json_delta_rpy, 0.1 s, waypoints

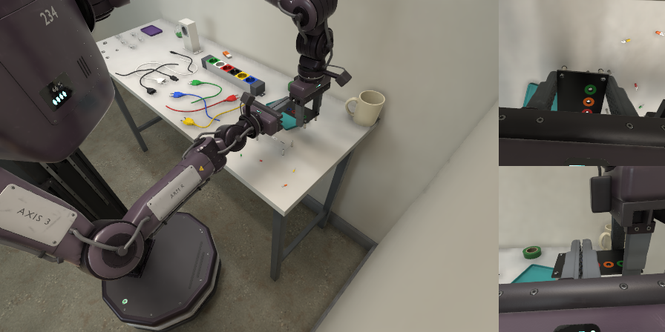R 526 258 963, 65 76 1, 76 -65 8, 2. L 588 235 932, 5 -5 -100, -65 -76 0, 59. Camera 523 -361 1416, -12 63 -77, 99 13 -5

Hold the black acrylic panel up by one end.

{"right": {"position": {"x": 2.1, "y": 5.1, "z": -8.7}, "rotation": {"roll": -0.2, "pitch": 0.7, "yaw": -0.1}, "grip": 0.03}, "left": {"position": {"x": 0.1, "y": -1.4, "z": 0.1}, "rotation": {"roll": 0.1, "pitch": 0.0, "yaw": 0.0}, "grip": 0.45}}
